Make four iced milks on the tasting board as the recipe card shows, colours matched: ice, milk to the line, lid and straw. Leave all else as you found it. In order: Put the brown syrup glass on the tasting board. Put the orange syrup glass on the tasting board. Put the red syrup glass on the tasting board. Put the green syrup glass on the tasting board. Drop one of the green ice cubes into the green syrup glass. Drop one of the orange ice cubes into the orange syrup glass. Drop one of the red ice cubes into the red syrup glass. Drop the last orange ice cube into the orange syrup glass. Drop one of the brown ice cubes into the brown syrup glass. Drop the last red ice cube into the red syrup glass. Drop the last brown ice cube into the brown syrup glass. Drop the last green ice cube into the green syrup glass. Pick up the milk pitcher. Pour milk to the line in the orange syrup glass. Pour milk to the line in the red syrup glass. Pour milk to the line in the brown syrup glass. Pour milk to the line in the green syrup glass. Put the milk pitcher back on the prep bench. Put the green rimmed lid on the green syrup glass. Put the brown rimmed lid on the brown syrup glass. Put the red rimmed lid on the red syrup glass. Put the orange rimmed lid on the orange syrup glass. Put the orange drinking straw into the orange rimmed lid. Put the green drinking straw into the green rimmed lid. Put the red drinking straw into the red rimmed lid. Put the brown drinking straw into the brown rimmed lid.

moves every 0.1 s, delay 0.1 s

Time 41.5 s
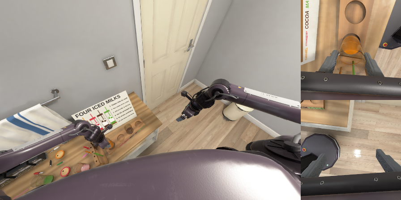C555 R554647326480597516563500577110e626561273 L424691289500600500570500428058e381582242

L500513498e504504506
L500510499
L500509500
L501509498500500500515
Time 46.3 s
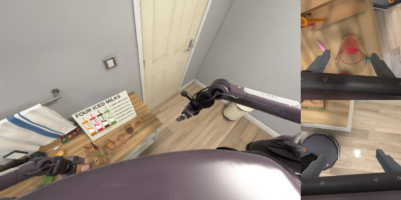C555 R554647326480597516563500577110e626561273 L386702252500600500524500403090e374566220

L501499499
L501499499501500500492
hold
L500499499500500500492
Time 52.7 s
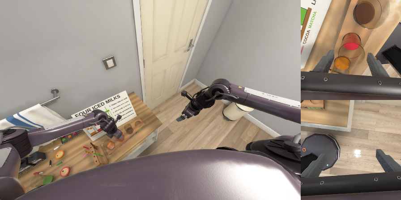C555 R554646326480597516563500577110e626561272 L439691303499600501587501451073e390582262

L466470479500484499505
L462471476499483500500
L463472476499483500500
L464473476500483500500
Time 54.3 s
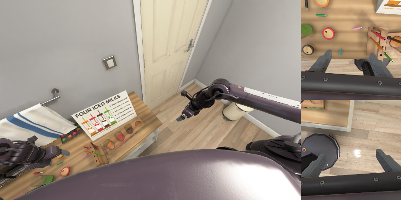C555 R554646326480597516563500577110e626561273 L372663260501600500582499557083e375544204

L459511474500480500500e501500496
L461518474500481501500
L463524477500482501500
L465528477500483500500
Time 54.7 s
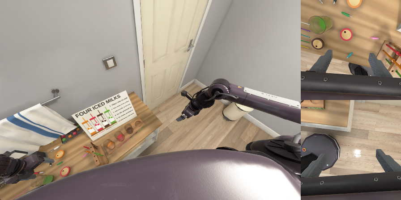C554 R554646327480597516563500577110e626561273 L354668249501600501561499579081e375544202

L467529478500484500503
L468529479500485500500
L471527481500486501500
L478520485500489501500
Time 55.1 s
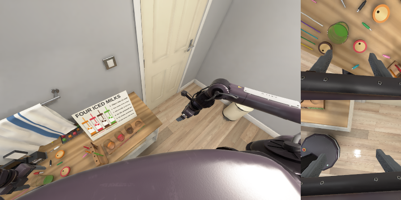C555 R554646327480597516563500577110e626561273 L339682240501600500539499592081e373551211

L486512489500492501500
L493505494
hold
L501499499500500500500
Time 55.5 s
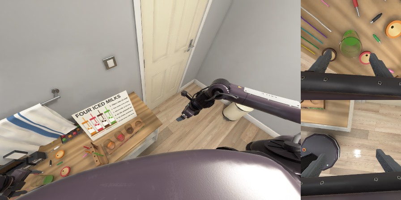C555 R554646326480597516563500577110e627561273 L331688235501600500528500596084e373556216

hold
hold
hold
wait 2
L502499499
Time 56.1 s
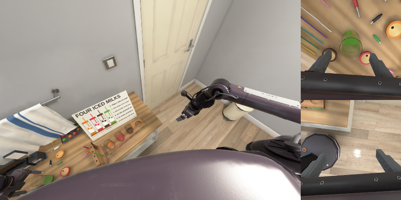C555 R554646326480597516563500577110e626561273 L331688235501600500528500596084e373557216

hold
L502499499
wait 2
L499508500
L496518500
L496524500
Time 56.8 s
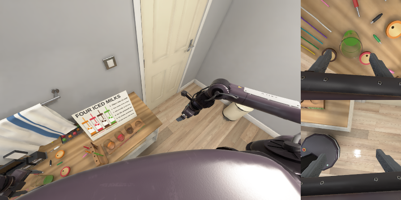C554 R554646327480597516563500577110e626561273 L331690235501600500528500596084e373558217

L497525500
L500522499
L501516499
L502507499
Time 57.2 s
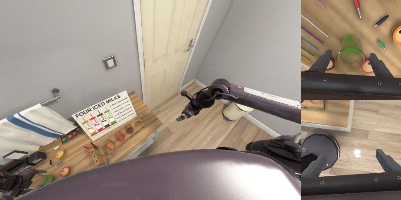C555 R554646326480597516563500577110e627561273 L330701235501600500528500596084e375568223

L501501499
hold
L501499500500500500492
hold
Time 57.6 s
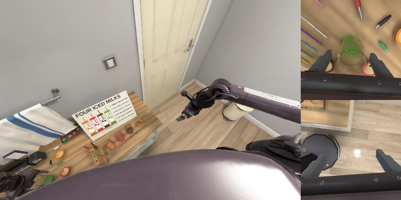C555 R554646326480597516563500577110e626561273 L330703235501600500528500596084e375571224

hold
L501499499
hold
L501499499500500501492
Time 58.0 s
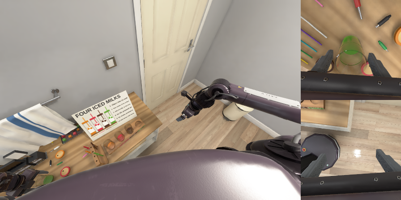C555 R554646326480597516563500577110e626561273 L330703235501600500528500596076e375571224

hold
L501499499501500500492
hold
L501499499500500500492
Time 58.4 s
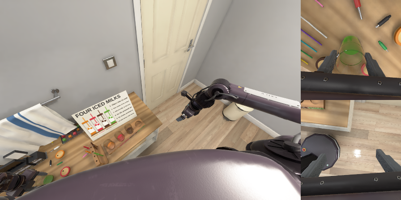C555 R554646326480597516563500577110e626561273 L330703235500600500528499596060e375571224

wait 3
L501499499500500500492
hold
hold
L501487500
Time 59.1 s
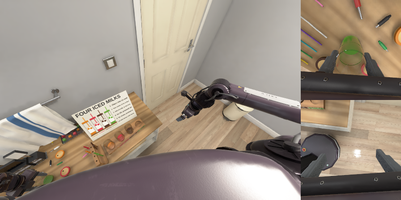C555 R554646326480597516563500577110e626561273 L330703235501600500528499596058e375571224

L503476502
L510471512500502500500
L520471524500504500500
L526472532500505500500
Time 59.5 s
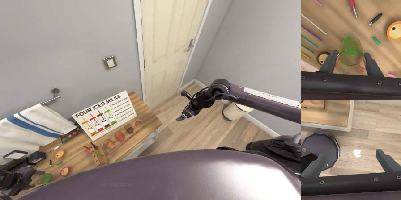C554 R554646326481597516563500577110e627561273 L333694239500600500530500595057e373562221

L529474536500505500500
L530475537500505499500
L529475536500506499500
L528475535501506500500
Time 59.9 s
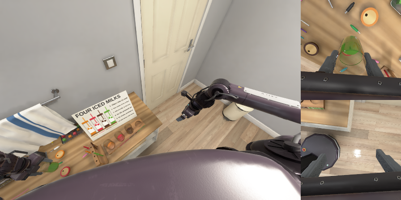C555 R554647326480597516563500577110e626561273 L345682255500600500537500593057e372555216

L529475536501506500500
L530476536500506500500
L532478536500506500500
L535481535500506500500
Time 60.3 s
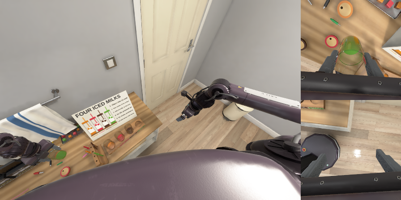C555 R554646326480597516563500577110e626561273 L357672271500600500546500589058e372553216

L537485534500506500500
L540490533500506500500e499505524
L542494530500506499500
L543496530501507500500
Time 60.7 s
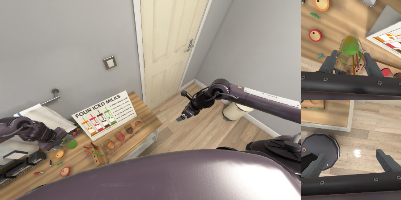C555 R554647326480597516563500577110e626561273 L374667286500600500554500584058e372555223

L544499527500507500500
L544499528500506500500
L544499529500506500500
L544499528500507500500
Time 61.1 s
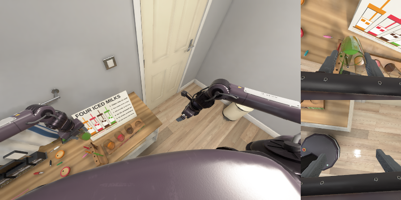C555 R554647326480597516563500577110e626561273 L392666299500600500562500578058e373559235

L544498528500507500500e513510539
L543498528501507500500e515507539
L543498528501507500500e519509540
L543499528500507499500e522509540
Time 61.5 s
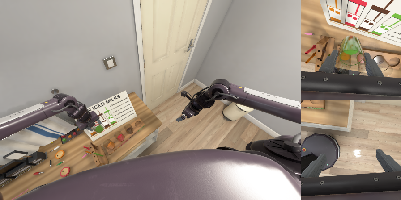C555 R554647326480597516563500577110e626561272 L411666312500600500570500571058e378564251

L544499528500506499500e526508541
L543498528500506500500
L543498529501507500500
L543499528501507500500
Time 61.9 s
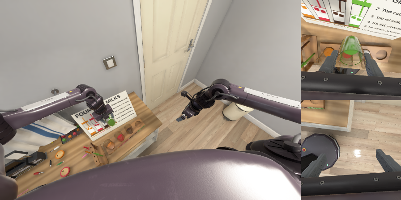C555 R554647326480597516563500577110e626561272 L430666325501600500577500564058e388567268

L543499527501507500500
L543498528501507500500
L543499527500506500500e545501531
L544505522500506500500e548502528
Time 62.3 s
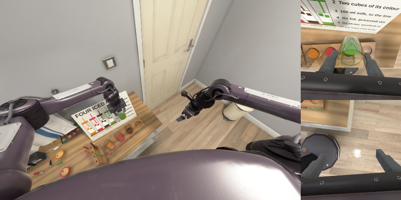C555 R554647326480597516563500577110e626561272 L449666338501600500583499555058e404570282

L543513516501506500500
L537525501501504500500
L528534488501502500500
L520539479
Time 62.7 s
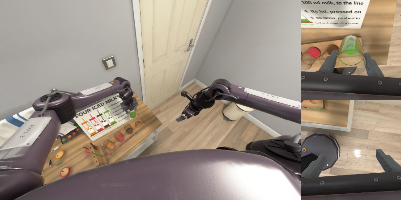C555 R554647326480597516563500577110e625561271 L466675342500600500587500549058e421573290

L515537478
L511528481
L507519487
L503509493
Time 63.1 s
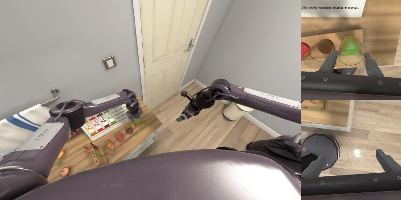C555 R554647326480597516563500577110e626561272 L473689335500600501587500549058e427582288

hold
hold
hold
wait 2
L498498499
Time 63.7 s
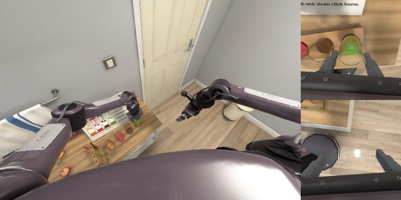C555 R554647326480597516563500577110e626561272 L474691334500600501587499549058e428584288

hold
L498499498
hold
hold
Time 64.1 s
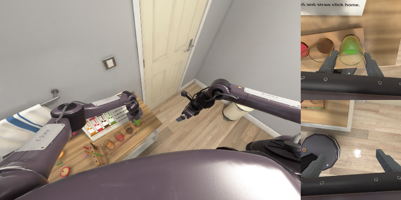C555 R554647326480597516563500577110e626561272 L473691334500600501587499549058e427584288

L501506498500501500500
L502513497e513504501
L502514496500500500500
L500512497
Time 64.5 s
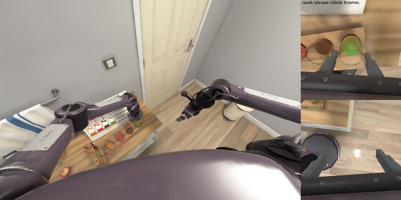C555 R554647326480597516563500577110e626561272 L474695333500600500588500548058e430585288

L499511498
L499510499500500500515
L499505499
L499501498
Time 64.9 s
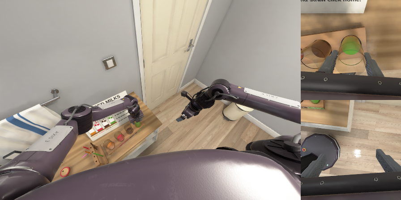C555 R554647326480597516563500577110e626561272 L474700333500600500587500549058e433588287

hold
hold
hold
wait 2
L499487499
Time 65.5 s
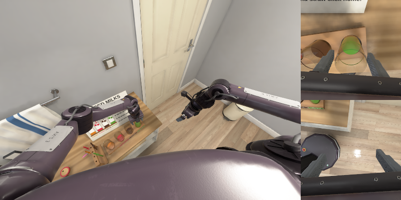C555 R554647326480597516563500577110e626561272 L474700333500600500587500549073e433588287

L499474498
L498465498
L495462497e481482505
L480469493502498502500e473483500
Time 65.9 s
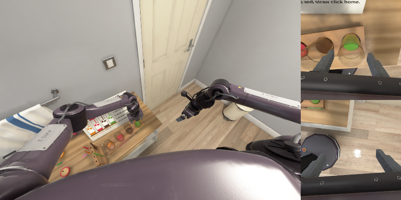C555 R554647326480597516563500577110e625561272 L474691333500600500587500549073e427584288

L464480488504496504500e463487491
L454488484505496504500e459490485
L449492482505496504500e459491481
L449493482505495505500e462490479
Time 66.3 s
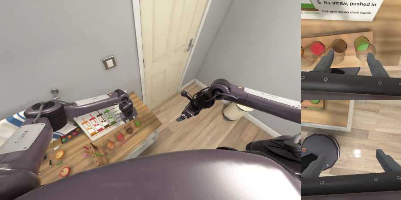C555 R554647326480597516563500577110e625561272 L461680329495600506585501552073e411577284

L449492482505495505500e465490477
L450492483506495505500e466489474
L450492483506495505500e469490472
L449492482505495505500e471488471
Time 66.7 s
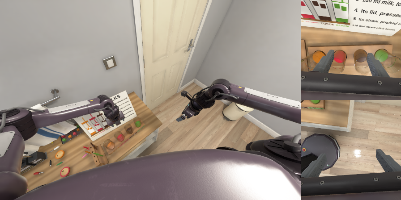C555 R554647326480597516563500577110e626561272 L439677321488598514581502559073e395573273

L449493482505495505500e473488469
L449492483506495505500e476486468
L449492482506496506500e478486466
L449492482505496506500
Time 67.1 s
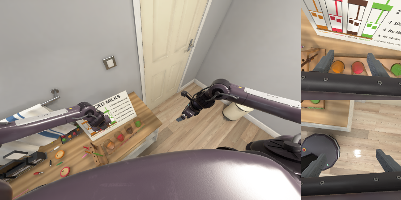C555 R554647326480597516563500577110e626561272 L417674314479596520576503565073e382567259

L450492482505495505500
L450492482506495505500
L450492482506495505500
L450492482506495505500
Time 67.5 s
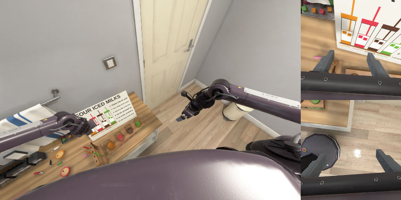C555 R554647326480597516563500577110e626561272 L394671307469591526571504570073e374561241

L449491483506495505500
L450491483505495505500
L451491483505496505500
L450491482506496505500
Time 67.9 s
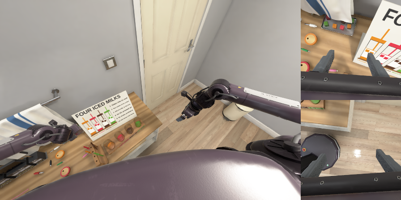C555 R554647326480597516563500577110e626561273 L372667299461587531565503576073e372556225

L450491482506495505500
L452491483506495505500
L456491485506496505500
L466494487504497504500
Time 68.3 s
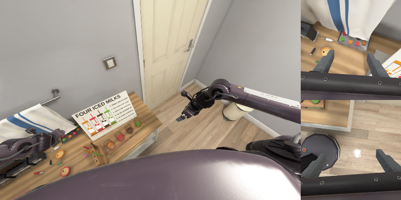C555 R554647326480597516563500577110e626561273 L350664292452581535559501580073e373552213

L478496491503498503500
L489497495
hold
L501498499500499500500
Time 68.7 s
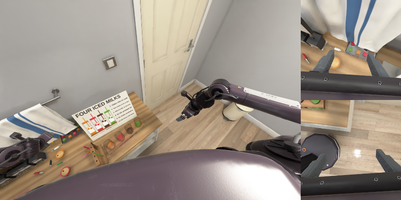C555 R554647326480597516563500577110e626561273 L339662288447577537557500582073e373550210

hold
hold
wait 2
L502500499
L503500500
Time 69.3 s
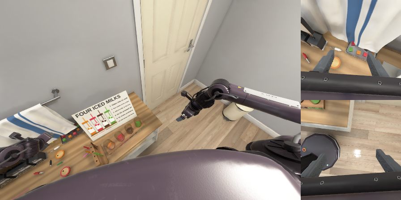C555 R554647326480597516563500577110e626561273 L339662288447577536556500583073e373550210

hold
hold
hold
R501501499 L501500499e500503500
R501505499e499507501 L501505499e500508499
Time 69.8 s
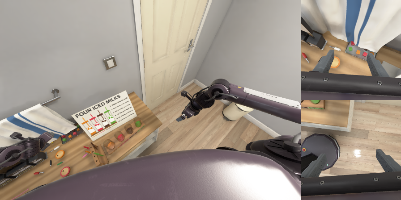C555 R554647326480597516563500577110e626561273 L340662288447577536556500583073e373551210

R501511499e499513501 L501511499e500514499
R501518499e499519501 L500517499e500519501
R500524499e499523501 L500523499e499522504
R500525499e499523502 L501524499e499522505
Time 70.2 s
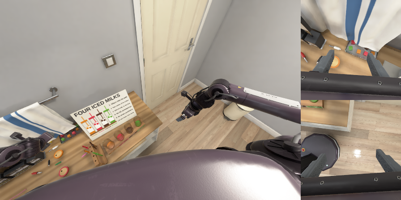C555 R554647326480597516563500577110e626561273 L340662288447577536556500583073e373551210

R501521499e499521501 L501521499e499521503
R502519499e500520501 L501519499e500520501
R501520498e500522501 L501519499e500521502
R501520499e499523501 L501520498e500521501
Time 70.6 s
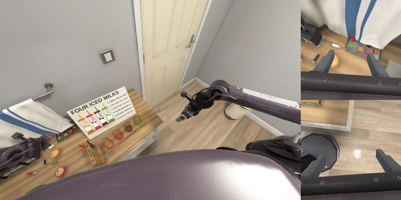C555 R554648326480597516563500577110e626561273 L340663288447577536556500583073e373551210

R501521499e499523501 L501521499e500522501
R501522499e499522501 L500521500e500522501
R501521499e499522501 L500520500e500521501
R501518500e499521501 L501517499e500520500
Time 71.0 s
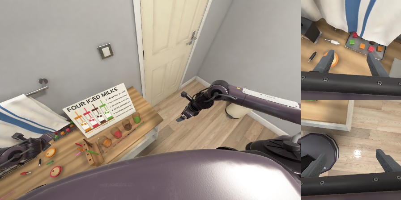C555 R554648326480597516563500577110e626561273 L340664288447577536556500583073e373551211

R501518499e499520501 L501517498e500519500
R501517499e499519501 L501516499e500519500
R501513499e500518501 L501512500e500517498
R500506499e500512501 L501506499e500511497
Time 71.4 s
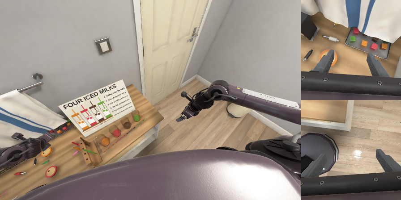C555 R554648326480597516563500577110e626562273 L340663288447577536556500583073e373552210

hold
hold
hold
hold
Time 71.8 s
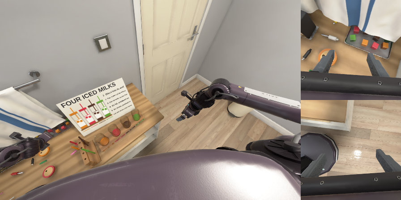C555 R554646326480597516563500577110e626561273 L340661288447577536556500583073e373551209

L497502505500497501492
L492505511501493501500
L489507516501491502500
R501500500 L488508517501489502500
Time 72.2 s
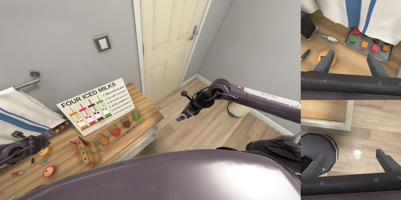C554 R554646326480597516563500577110e626561273 L338663291445576534552500585072e372552214

L490506514501490502492
L493503510500494501500
L497501504500497501492
hold
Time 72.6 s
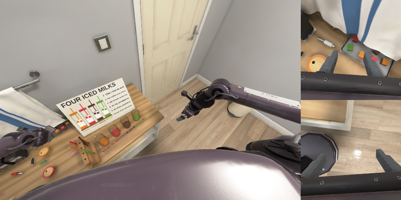C555 R554647326480597516563500577110e626561273 L333666296439575527540500592057e372556224

L500499498500500500492
hold
L501499500500500500492
hold
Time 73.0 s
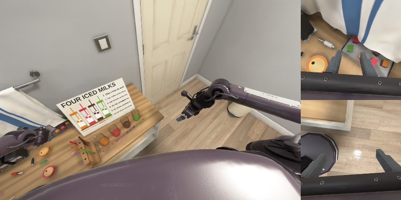C555 R554646326480597516563500577110e626561273 L333666297439574526539500592040e372556225

L500501500
L495507501
L490514503500499500500
L487518505500498500500
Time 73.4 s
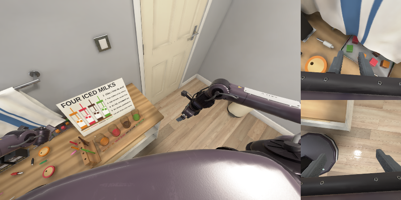C555 R554647326480597516563500577110e626561273 L332667298439574526539500592032e372557226

L487519506500499500503
L489518504
L492515502
L494512501
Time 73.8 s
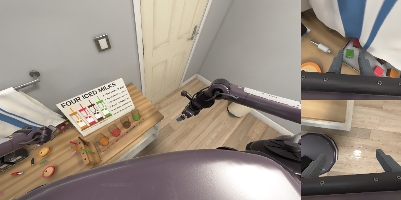C555 R554647326480597516563500577110e626561273 L326676300438574525538500593032e374563234

L495510501500500500503
L497506501500500500497
hold
hold
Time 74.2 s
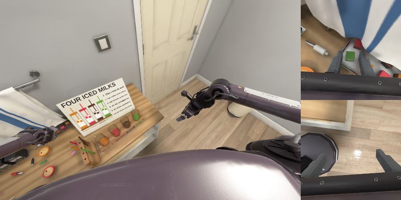C555 R554646326480597516563500577110e626561273 L323681301438574525538500593032e375566238

L501498500501500500497
hold
L501499499500500500497
hold
